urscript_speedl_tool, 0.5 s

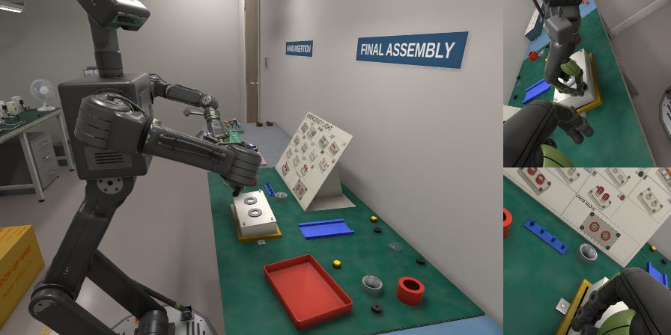R -65 486 1014, 0 100 5, 98 -1 21, 0, tips 14 49 119, 23 48 124, 8 55 126, -10 43 56, -22 42 51. L -151 413 1192, 0 100 -1, -42 0 91, 61, tips 15 -9 125, 23 -85 126, 6 -84 125, -10 -40 66, -22 -39 60. Base. Camera 564, 0 37 93, 100 1 0

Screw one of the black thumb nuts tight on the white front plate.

speedl(in_tool([0.000, 0.001, -0.017, 0.00, 0.00, 0.00]), a=5) # right
rq_move(255) # right
set_thumb([-0.001, 0.005, -0.002]) # right
set_index([-0.001, -0.003, -0.001]) # right
set_middle([0.000, -0.002, 0.000]) # right
set_ring([0.000, 0.000, 0.000]) # right
set_little([0.000, 0.000, 0.000]) # right
speedl(in_tool([0.000, 0.000, 0.000, 0.00, 0.00, 0.00]), a=5) # left
rq_move(94) # left
set_thumb([0.000, 0.000, 0.000]) # left
set_index([0.000, 0.000, 0.000]) # left
set_middle([0.000, 0.000, 0.000]) # left
set_ring([0.000, 0.000, 0.000]) # left
set_little([0.000, 0.000, 0.000]) # left
set_base([0.000, 0.000, -0.002])
